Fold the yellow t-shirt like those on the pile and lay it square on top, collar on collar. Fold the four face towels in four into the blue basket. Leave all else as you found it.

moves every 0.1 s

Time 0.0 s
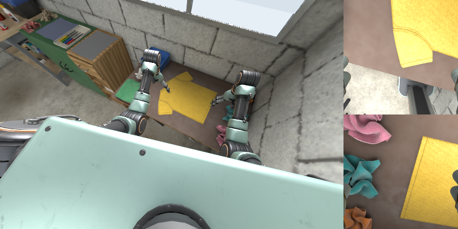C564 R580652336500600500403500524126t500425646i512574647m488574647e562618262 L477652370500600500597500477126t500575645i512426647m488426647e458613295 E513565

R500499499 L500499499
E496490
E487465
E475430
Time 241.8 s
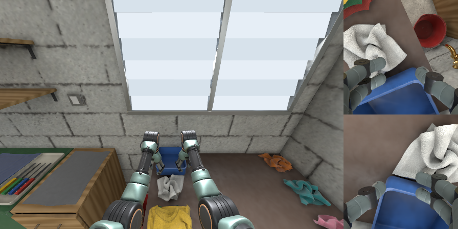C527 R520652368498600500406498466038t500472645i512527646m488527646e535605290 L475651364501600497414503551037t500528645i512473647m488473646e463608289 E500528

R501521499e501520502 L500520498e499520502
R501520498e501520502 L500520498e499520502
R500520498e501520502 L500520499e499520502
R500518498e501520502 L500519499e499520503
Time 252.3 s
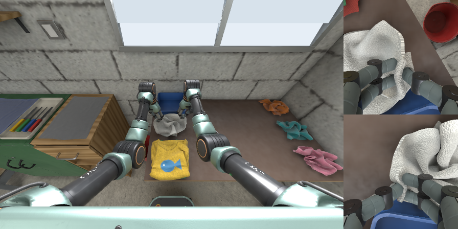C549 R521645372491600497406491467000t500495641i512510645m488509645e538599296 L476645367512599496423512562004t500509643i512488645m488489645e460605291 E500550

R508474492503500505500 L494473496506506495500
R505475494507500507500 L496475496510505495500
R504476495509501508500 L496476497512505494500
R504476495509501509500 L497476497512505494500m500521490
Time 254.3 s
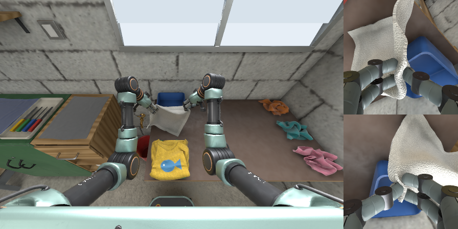C549 R525622369467591523410477464000t500495641i512509645m488509645e544610287 L473622367533591527436501576003t500509643i512489645m488489645e454613284 E500550

hold
hold
hold
R500496499 L500496499
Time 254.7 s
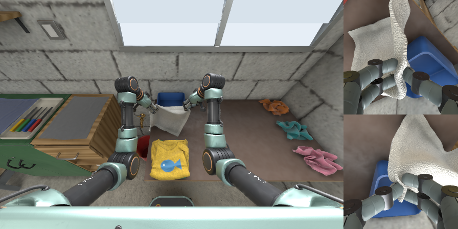C549 R525622369467591523410477464000t500495641i512509645m488509645e544610287 L473622367533591527436501576003t500509643i512489645m488489645e454613284 E500550

R500491499e501492501 L500491499e499492501
R500484499e501484500 L500484499e499484500
R500478499e501478500 L500478498e499478500
R500474498e501476502 L500474498e499477501
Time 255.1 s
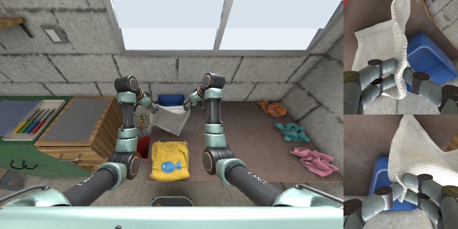C549 R525622369467591524410477464000t500495641i512509645m488509645e544611287 L473622366533591527436501576003t500509643i512489645m488489645e454614284 E500550

R500473498e501476503 L500473498e499476503
R500473499e501476503 L500473499e499476503
R500477499e501478502 L500476499e499478502
R500479499e501479501 L500479499e499479501
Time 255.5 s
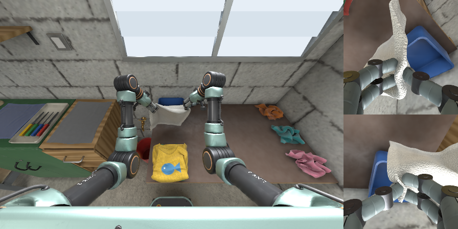C549 R525620369467591524410477464000t500495641i512509645m488509645e544610287 L473620366533591527436501576003t500509643i512489645m488489645e454613285 E500550

R500479499e501479501 L500479499e499479501
R500479499e501479500 L500480499e499479500
R500478498e501478501 L500478499e499478500
R500478498e501478500 L500478498e499478500
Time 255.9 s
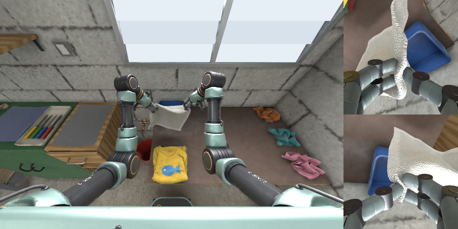C549 R525621369467591524410477464000t500495641i512509645m488509645e544611287 L473621367533591527436501576003t500509643i512489645m488489645e454613285 E500550

R500477499e501478501 L500477498e499478501
R500478499e501478501 L500478499e499478501
R500478499e501478501 L500478499e499478501
R500478499e501478501 L500477499e499478501
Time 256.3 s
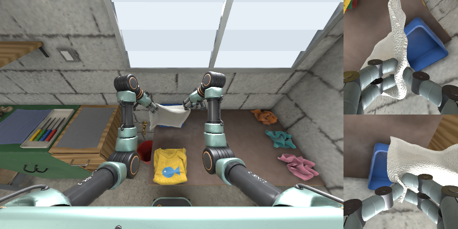C549 R525621369467591524410477464000t500495641i512509645m488509645e544610287 L473621366533591527436501576003t500509643i512489645m488489645e454613285 E500550

R500479499e501479501 L500479498e499479500
R500480498e501479500 L500481499e499479500
R500483498e501480498 L500484499e499480498
R500490498e501487499 L500490498e499487499
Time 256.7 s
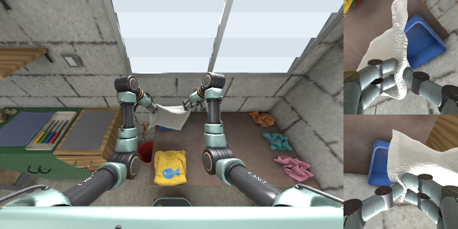C549 R525622369467591524410477464000t500495641i512509645m488509645e544611287 L473622366533591527436501576003t500509643i512489645m488489645e454614284 E500550

R500496499
hold
hold
hold
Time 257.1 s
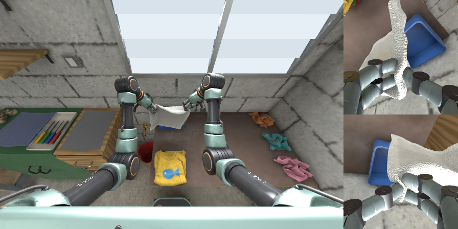C549 R525622369467591523410477464000t500495641i512509645m488509645e544610286 L473623366533591527436501576003t500509643i512489645m488489645e454613284 E500550

hold
hold
hold
hold
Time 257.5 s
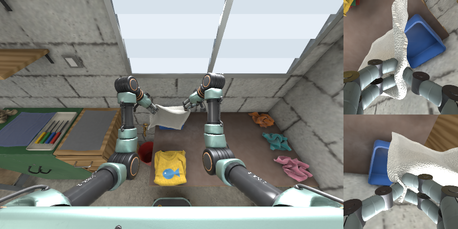C549 R525622369467591524410477464000t500495641i512509645m488509645e544610287 L473622366533591527436501576003t500509643i512489645m488489645e454613284 E500550

hold
hold
hold
L500498499
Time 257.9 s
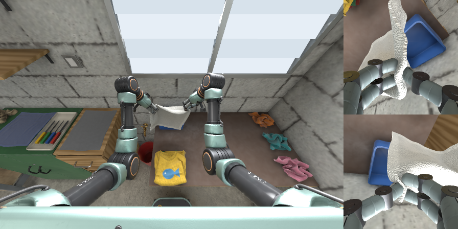C549 R525622369467591523410477464000t500495641i512509645m488509645e544610287 L473622366533591527436501576003t500509643i512489645m488489645e454613284 E500550

hold
hold
hold
hold
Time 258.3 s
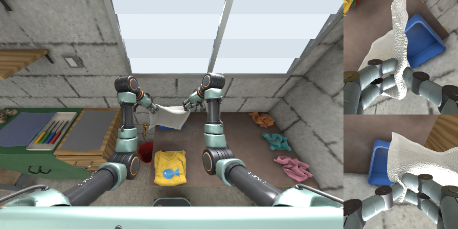C549 R525622369467591524410477464000t500495641i512509645m488509645e544610287 L473622366533591527436501576003t500509643i512489645m488489645e454613284 E500550

hold
hold
hold
hold
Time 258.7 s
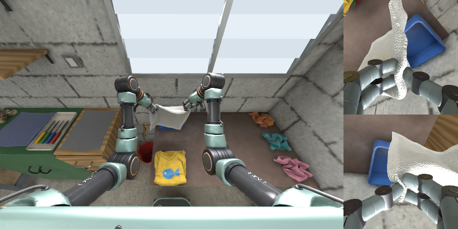C549 R525622369467591524410477464000t500495641i512509645m488509645e544610287 L473622366533591527436501576003t500509643i512489645m488489645e454613284 E500550

hold
hold
hold
hold
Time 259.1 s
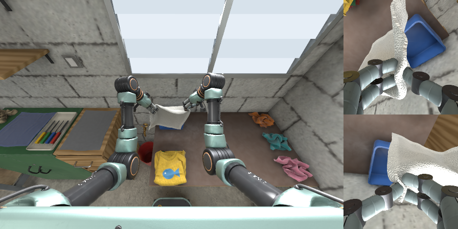C549 R525622369467591524410477464000t500495641i512509645m488509645e544610287 L473622366533591527436501576003t500509643i512489645m488489645e454613284 E500550

hold
hold
hold
hold
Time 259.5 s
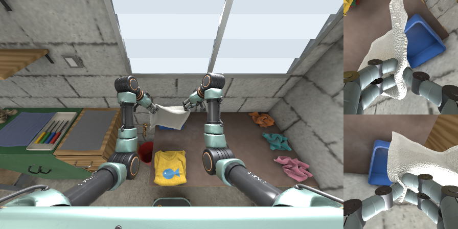C549 R525622369467591524410477464000t500495641i512509645m488509645e544610287 L473622366533591527436501576003t500509643i512489645m488489645e454613284 E500550

hold
hold
hold
hold
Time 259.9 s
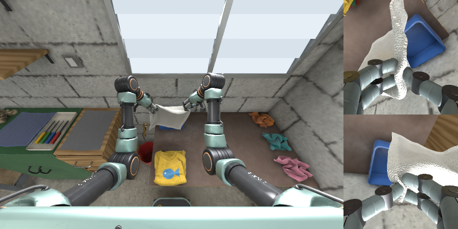C549 R525622369467591524410477464000t500495641i512509645m488509645e544610287 L473622366533591527436501576003t500509643i512489645m488489645e454613284 E500550

hold
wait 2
B500497500
B500489500
B500478500
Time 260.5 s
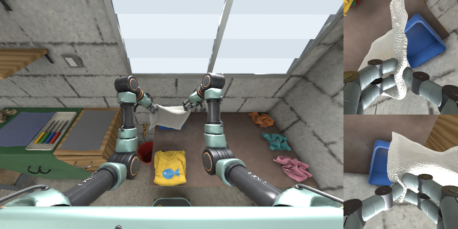C549 R525622369467592524410477464000t500495641i512509645m488509645e546610287 L474622366533590527436501576003t500509643i512489645m488489645e455613284 E500550

B500467500
B500457500
B500447500
R504499498500500501500 B500439501
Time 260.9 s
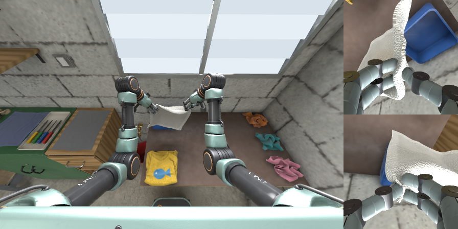C549 R526622369467592524410477464000t500495641i512509645m488509645e546610287 L474622366533590527436501576003t500509643i512489645m488489645e456613284 E500550

B500435501
B499432500
B499431500
B500430500
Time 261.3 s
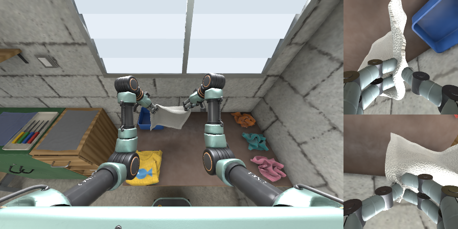C549 R525622369467591523410477464000t500495641i512509645m488509645e545610286 L473622366533591527436501576003t500509643i512489645m488489645e454613284 E500550

B500432500
B500435500
B500441501
B500447500
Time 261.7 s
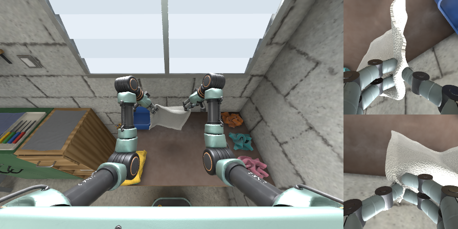C549 R525622369466591523410476464000t500495641i512509645m488509645e543610287 L473622366533591527435501576003t500509643i512489645m488489645e453613284 E500550

B499456500
B499466500
B500476500
B500488500
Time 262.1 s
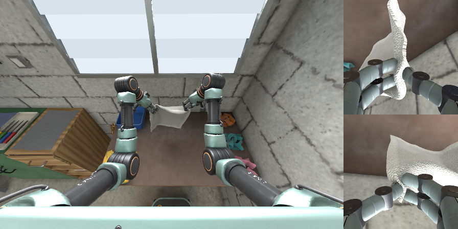C549 R524622369466591523410476464000t500495641i512509645m488509645e543610287 L472622366532591527435500576003t500509643i512489645m488489645e452613284 E500550

hold
hold
hold
hold
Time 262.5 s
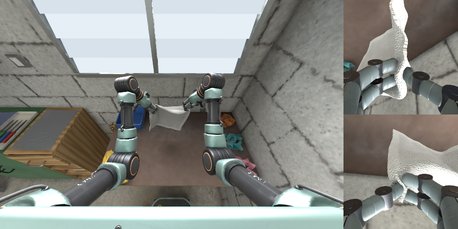C549 R525622369467591523410477464000t500495641i512509645m488509645e545610286 L473622366533591527435501576003t500509643i512489645m488489645e455613284 E500550

L503498498501501500500
hold
hold
R499499499
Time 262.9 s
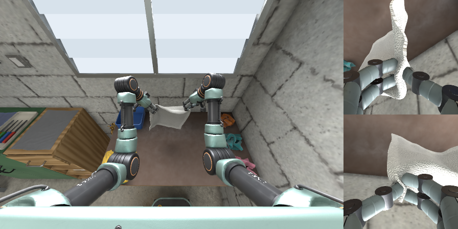C549 R525622369467591523410476464000t500495641i512509645m488509645e544610287 L473622366533590527436500577003t500509643i512489645m488489645e453613284 E500550

hold
hold
hold
hold
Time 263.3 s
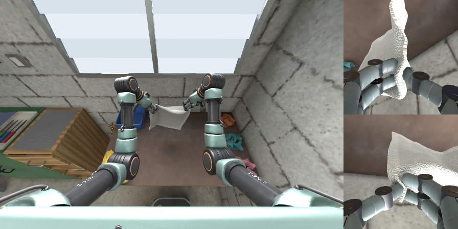C549 R525622369467591523410477464000t500495641i512509645m488509645e545610287 L473622366533590527436500577003t500509643i512489645m488489645e454613284 E500550

hold
hold
hold
hold
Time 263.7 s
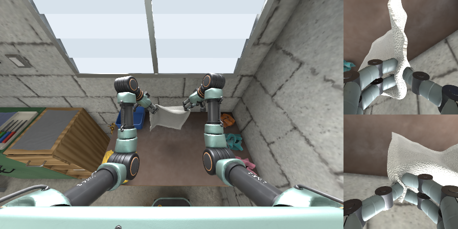C549 R525622369467591523410476464000t500495641i512509645m488509645e544610287 L473622366533590527436500577003t500509643i512489645m488489645e454613284 E500550

hold
hold
hold
hold
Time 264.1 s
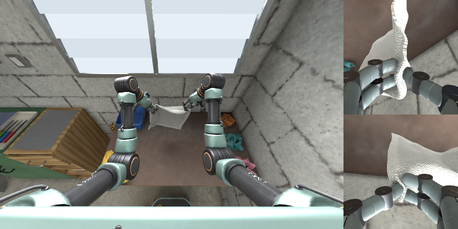C549 R525622369467591523410477464000t500495641i512509645m488509645e545610287 L473622366533590527436500577003t500509643i512489645m488489645e454613284 E500550

hold
hold
R502511498499500499500 L500510499498500501500
R504522498497500497500 L501522499495501503500
